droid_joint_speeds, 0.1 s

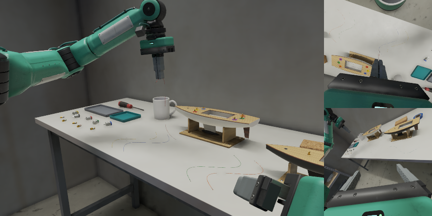R joints 44 21 -21 97 -88 87 -15, 608 -66 975, -2 90 -43, 89 -18 -42, 110. L joints 77 86 -52 102 95 -111 68, 456 569 1045, 6 -3 -100, -78 62 -6, 1. Torso joints 537. Camera 477 -300 1153, -2 97 -25, 100 1 -4

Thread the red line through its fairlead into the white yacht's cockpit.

[0.00, 0.01, -0.01, 0.00, 0.01, -0.01, 0.00, 0.00, 0.95, -0.12, -0.89, -0.15, 0.02, -0.17, -0.27, 0.96, 0.000]
